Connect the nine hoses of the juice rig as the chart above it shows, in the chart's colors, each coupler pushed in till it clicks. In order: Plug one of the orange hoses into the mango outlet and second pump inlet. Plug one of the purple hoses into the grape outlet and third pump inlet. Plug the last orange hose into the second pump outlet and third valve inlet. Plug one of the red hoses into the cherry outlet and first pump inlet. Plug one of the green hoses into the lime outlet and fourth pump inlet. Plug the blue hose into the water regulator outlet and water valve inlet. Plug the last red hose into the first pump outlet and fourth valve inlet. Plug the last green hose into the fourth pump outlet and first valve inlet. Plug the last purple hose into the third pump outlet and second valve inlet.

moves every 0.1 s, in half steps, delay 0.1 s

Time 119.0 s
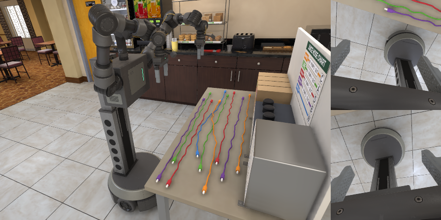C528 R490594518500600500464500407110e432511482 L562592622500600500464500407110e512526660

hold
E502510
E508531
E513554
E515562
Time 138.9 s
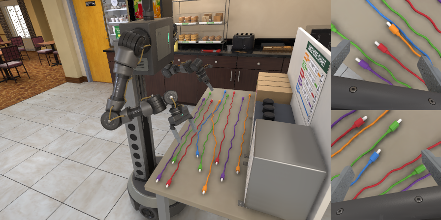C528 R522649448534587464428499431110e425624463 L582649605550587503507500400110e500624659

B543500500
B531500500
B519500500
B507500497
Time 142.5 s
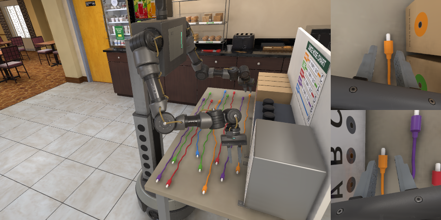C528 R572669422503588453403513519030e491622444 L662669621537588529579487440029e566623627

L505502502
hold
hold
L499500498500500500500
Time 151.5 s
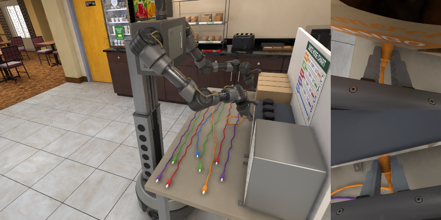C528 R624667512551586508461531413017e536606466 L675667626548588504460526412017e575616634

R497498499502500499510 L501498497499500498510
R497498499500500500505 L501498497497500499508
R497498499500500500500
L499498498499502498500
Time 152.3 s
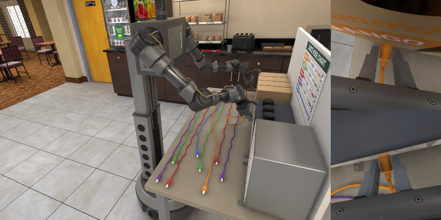C528 R624667512551586508461531414022e535606466 L675667626549587503460526412025e574616634

R478476490500502500500 L482476495500496500500
R467468480500508500500 L472468497498492501500
R452472463496516502500 L465472496496484502500
R439484444495526502500e453530475 L462482498496474502500
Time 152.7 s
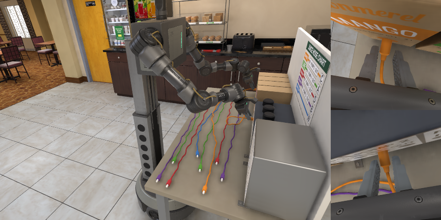C528 R620663511551586507459531414022e532608464 L672663626549587504462526411025e572618633

R431494426493534503500e443536476 L461494496496466502500
R429498418493538503500e436540485 L463498495494462501500
R429500416494540505500e434542500 L464498492494462501500
R430500415494540505500 L465498492494462501500
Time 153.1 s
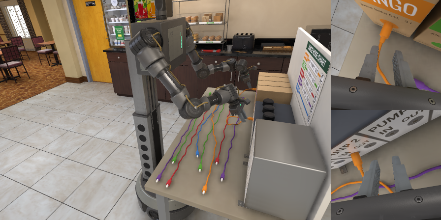C528 R607660498550587493442527424022e522615459 L665660625546588511481522404025e566622630

R431500417494540505500 L468498493494462501500
R433500416493540508500 L470500492493460499500
R434500414493542508503 L472500491495460498500
R436500413494542507500 L473500488495462498500
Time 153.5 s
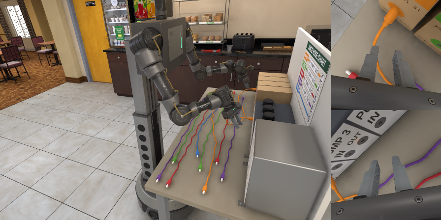C528 R594660481543588477423522441022e508624462 L658660624542589519507518402025e561624629

R438500412494540507500 L474500487495462498500
R440502413495540509500e461516511 L476500487495462498500
R440502411495540509500e468512508 L481498487495462498500
R443502414497540508500e472508502 L483500486494462496500
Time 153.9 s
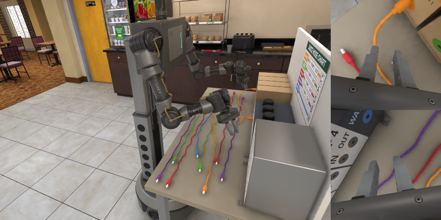C528 R582660464530589465408517464025e498628465 L653660621538589527534514407025e560624631

R446502410497542508500e477504493 L486502484494460496500
R448504410497540508500e483500488 L485504482496462495500
R449506409497540508500 L487504482496462495500
R452508410497540508500 L489506481496462495500
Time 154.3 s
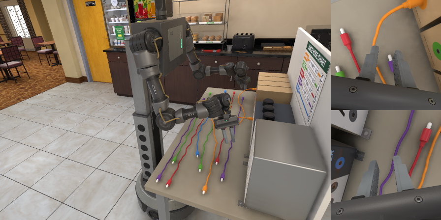C528 R571660446514589457401511490025e493629465 L650660618532589532558509419025e562623632

R454512409500540509500 L493510479496462495500
R457514410500540509500 L493514479496462495500
R457518410502538508500 L494518478496462495500
R459518411501538506500 L496520477496462495500
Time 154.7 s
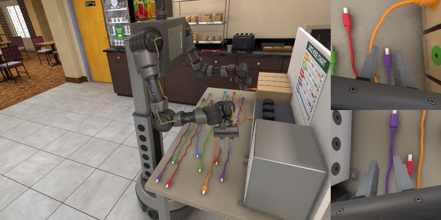C528 R561663428497589455402505517025e492628459 L648662614526589538577504437025e566621632

R463518424501534506500 L499518478498466495500
R474514444500526504500 L499514483498474496500
R484508465499514503500 L498508490499486498500
R493502485501506502500 L498504496
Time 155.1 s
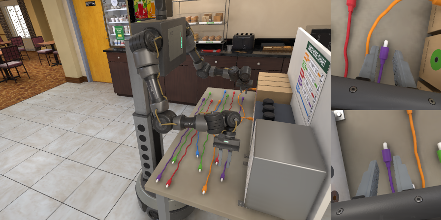C528 R554666413483589458408501540025e492625452 L648666610520589541590501456025e571620628

hold
R499498503500500500500 L500500500500500500500
L500500500
R500502500 L500502500
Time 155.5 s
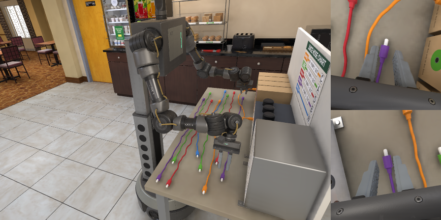C528 R553667411481589459409500542025e492625451 L647667610519589542591500458025e571620627

R500516500 L500514500
R500532500 L500532500
R500546500 L500546500500502500500
R502550499 L502550499
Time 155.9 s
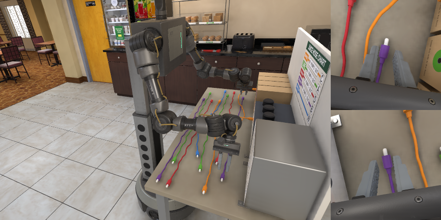C528 R553670411481589459409500542025e491625450 L647669610519589542591500459025e571620627

R502544499 L499544498
R500532500 L500532500
R500516500 L500516500
R498506501 L500506500
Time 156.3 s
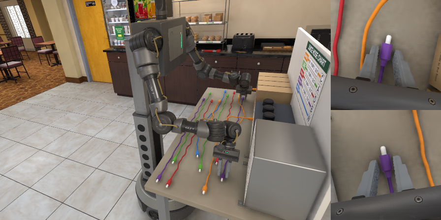C528 R554678411481589459409500542025e491623447 L648678609519589542591500458025e570621625

hold
R500500500500500500475 L500500500498500501475
hold
L500500500500500500500
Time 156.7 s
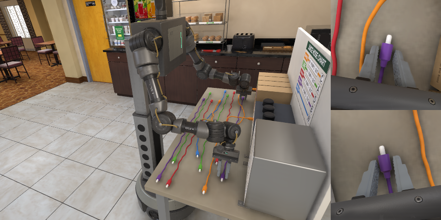C528 R553679411481589459409500542025e491623446 L648679609519589541591500458025e570621625

hold
hold
hold
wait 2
R501488502499496498500 L499488498499504498500
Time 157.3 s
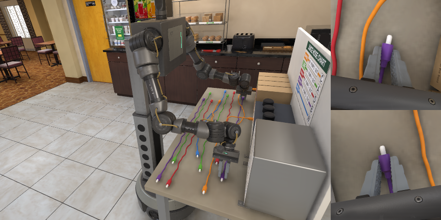C528 R554679411481589459409500542017e491623446 L648679609519589541591500458016e570621625

R502472505498490496500 L499472498499510498500
R510452517497482493500e489512518 L497452493498518495500
R519438531492476488500e487514524 L493438485497524488500
R526430547490472483500 L489430476494528483500
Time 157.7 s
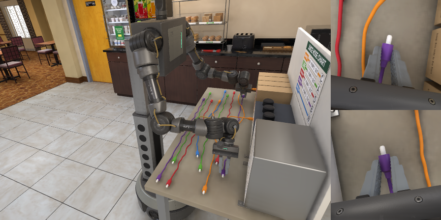C528 R555673413488589456406504534017e489624448 L647672608525589538587497450016e568621627

R532430556488472479500 L488430473493528479500
R535430561486472480500 L487430471494528478500
R536432560486470480500 L488432468496528477500
R538434564485468481500 L489434466497530479500
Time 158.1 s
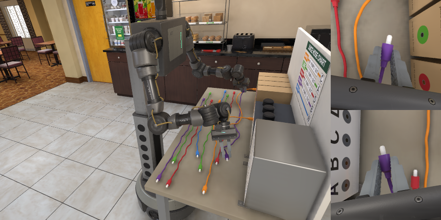C528 R561658424509585448403519514017e485627452 L645658603544585528574484435016e563621636

R537438567485468481500 L486438465500532480500
R539440570485468482500 L485440463501532482500
R539446570485468487500e522494494 L486446465502532481500
R544452577484466490500e533494500 L486452460503534483500
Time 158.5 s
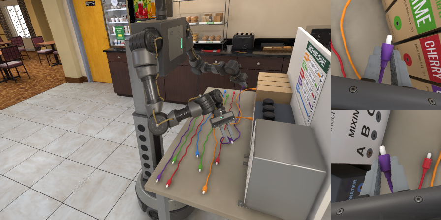C528 R569646437532576444406532490017e484626449 L642646596560578517555475421016e562617646

R547460578486464493500 L486462460507534486500
R547474579488464497500 L487474457509534491500
R547484579489464501500 L486484456513536494500
R548498581491462504500 L485498452514536498500
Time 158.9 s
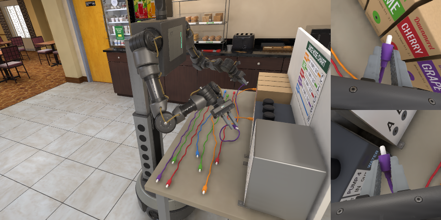C528 R578639453548569446413533464017e492624449 L639639588569572506533476409016e566611653

R548508581495462509500 L485508454514536502500
R547522579497462512500 L488522455516534506500
R547530578499464516500 L486532456516534510500
R542538573501466517500 L492534459518534511500
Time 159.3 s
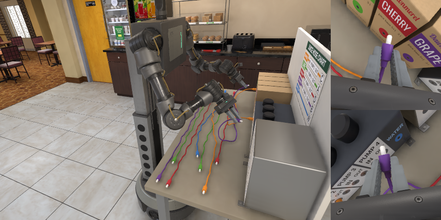C528 R587641469556570457423526442017e502622452 L637641579568573497510486401016e563615649

R542546573505466520500 L488548459516532517500
R539552570507466521500 L491548460516530515500
R541554569508466523500 L489556461515530519500
R540556568510468522500e566466505 L490558463515530519500
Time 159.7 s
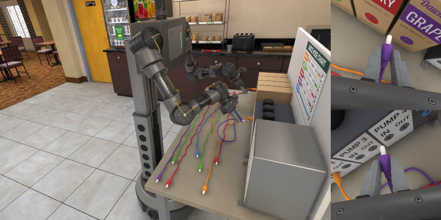C528 R595651483554579471435518426017e511620456 L635650571559580491488497401016e551628630

R538558564510468522500e568456495 L492558464514530520500
R534558550508470518500 L497558469512530517500
R530558537508472514500 L503556472508528514500
R521546517505476506500 L506544484505522506500
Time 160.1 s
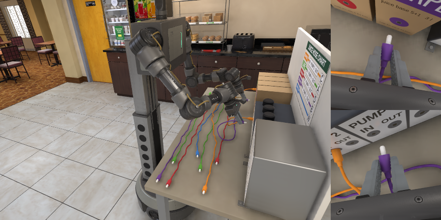C528 R603662495547587486450514414017e524612456 L634662564546588487467503406016e546632612

R514530502503482503500 L507530490502516504500e509498491
R505514498 L503516497e507498501
L502504499e504500500
R500502500 Le500502500
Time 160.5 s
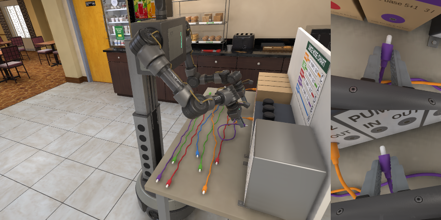C528 R605668496546588493459514410017e527608452 L635667562542589485459504409016e548631610

hold
hold
hold
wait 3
R511498495499500498500 L511500495499500498500
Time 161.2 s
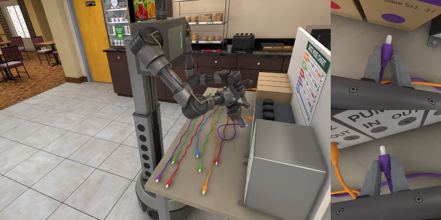C528 R606668496547588493459514410017e527608452 L635667562542589485459504409016e548632610

R522498490498500496500 L524500491
R527498488 L530500489
R527500488 L527502488
R530500484 L530500484
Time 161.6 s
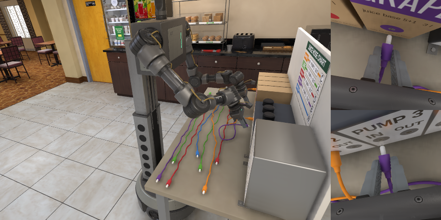C528 R610668494548588492459514410017e529606452 L639668560543589484459504409016e552631609

R534498482 L535500484
R538498483e525478502 L540498482
R544500480 L545500479
R541500484 L543500483497500497500
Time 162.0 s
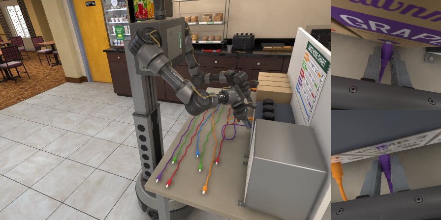C528 R614668492547588493460514410017e532604452 L644668558542590485459504409016e558629607

R528500489 L530500489
R515500495 L514500496
R501500502 L501500502
R499500503 L496500502
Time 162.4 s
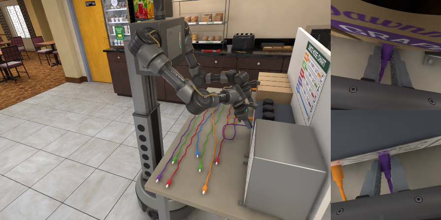C528 R614668492546588493459514410017e533603453 L645668558541590484458503409016e559628605

R498498501
L500498500
hold
hold
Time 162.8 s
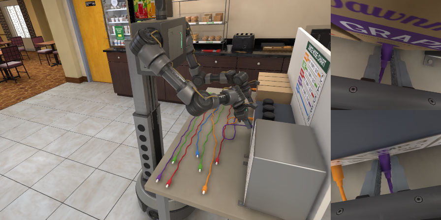C528 R614668492547588493459514410017e532604452 L645668558543589484458503409016e558629607

hold
R500498500499500498510 L500498500499500498510
R500498500499500498508 L498498501499500498508
hold
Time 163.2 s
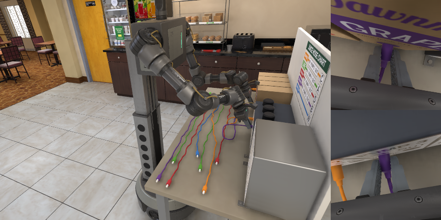C528 R614668492548588492459514410017e532604452 L645668558543589484458503409017e557629607

R498500501 L498500501
R498500501 L500498500
R494492501 L496490502
R487480500500502500500 L489480505
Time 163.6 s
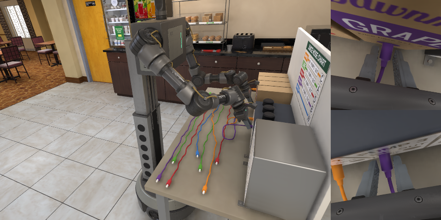C528 R614667492548587492459514410025e532604452 L644667558543589483459503409024e557629607

R473472493501506502500 L476472511500496500500
R456468481499510503500e476516491 L465468520500488500500
R436476457498520501500e458526486 L455476532500478500500
R423486438496528502500e445538490 L451488538501472502500
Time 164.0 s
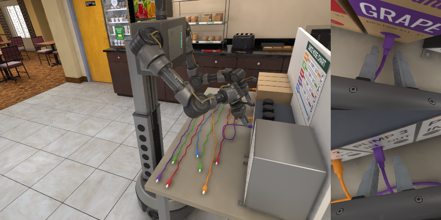C528 R608662490547588490455514412025e529606451 L639662561544589485463503407024e553631606

R426496435496530502500e441546505 L456496538501470502500
R437498443496526502500e442554531 L464498532500472500500
R445498448498524501500e426574569 L468500532500474500500
R439498438499528503500e406586602 L467500533500472500500
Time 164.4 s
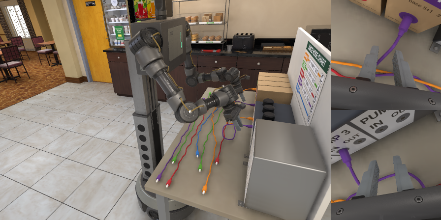C528 R594660478544588480440513421025e517614451 L631661568546589494482503402024e547631615

R421502419497534503500e395576603 L464496536498466501500
R409502407495538504500e399552564 L465496538498462501500
R410500405494540505500e407532523 L466496537498460501500
R418500403496540506500e420518497 L470498536500460500500
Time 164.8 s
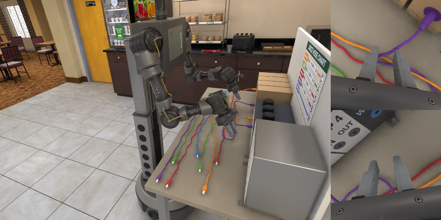C528 R579660462537588470423511437025e499629468 L624660575546589504506502400024e547630626

R427500404497540503500e439510491 L474500534500462500500
R431500402497540503500 L474502534500460500500
R431500402497540503500 L470502536498460501500
R432500404497538503500 L467502537498460501500
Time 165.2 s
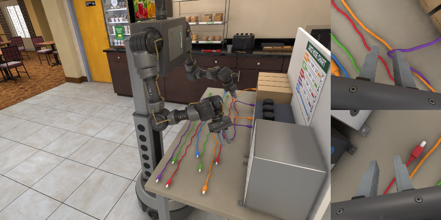C528 R564660443524589461409507460025e486632468 L618660582543589516533501406024e550627634

R433502401497538503500 L463504539501460502500
R435504402498538505500e481496478 L460506538500460500500
R434508403500540504500e485496476 L458514539500460500500
R433512407500538504500e481492469 L458524539500462500500
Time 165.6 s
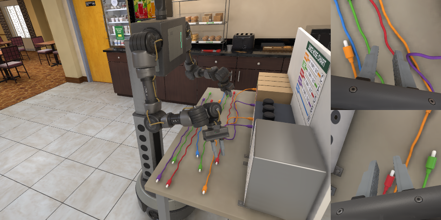C528 R551661423511589456401505485025e480631465 L611661590537589527558500418024e550625639

R430514405500540504500e476490458 L457530541500460500500
R431518406500538504500e477488454 L457532541500460500500
R430522409500538504500e476486452 L456534538500462500500
R442518425499530503500e479486459 L465526529500468500500
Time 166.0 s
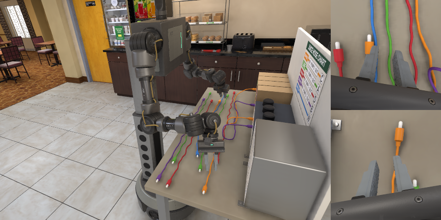C528 R537664404496589455401502512025e476630458 L602667598529589536578500437024e547624644

R459512448499522503500 L475518522500478500500
R477506473501512502500 L488510512500486500500
R491502491 L496506506
hold
